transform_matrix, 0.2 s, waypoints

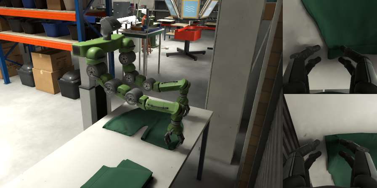R 689 -204 801, -3 0 -100, -100 1 3, 49, tips 19 -33 147, 18 32 147, -18 33 147, -18 -33 147. L 587 209 802, -3 0 -100, -100 1 3, 50, tips 19 33 147, 18 -33 147, -18 -33 146, -18 33 147. Base. Camera 1107 -1389 1702, -45 80 -41, 87 49 1
right matrix: -0.014 -1.000 -0.028 0.689 -1.000 0.014 -0.002 -0.204 0.003 0.028 -1.000 0.801; gripper: 0.049; thumb: 0.019 -0.033 0.147; index: 0.018 0.032 0.147; middle: -0.018 0.033 0.147; ring: -0.018 -0.033 0.147
left matrix: -0.007 -1.000 -0.029 0.587 -1.000 0.007 -0.001 0.209 0.002 0.029 -1.000 0.802; gripper: 0.050; thumb: 0.019 0.033 0.147; index: 0.018 -0.033 0.147; middle: -0.018 -0.033 0.146; ring: -0.018 0.033 0.147
base: 0.000 0.000 0.000

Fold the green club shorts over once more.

right matrix: -0.013 -1.000 -0.027 0.689 -1.000 0.013 -0.002 -0.203 0.002 0.027 -1.000 0.795; ring: -0.018 -0.032 0.147
left matrix: -0.007 -1.000 -0.030 0.587 -1.000 0.007 -0.002 0.207 0.002 0.030 -1.000 0.795; middle: -0.018 -0.032 0.147; ring: -0.018 0.032 0.147
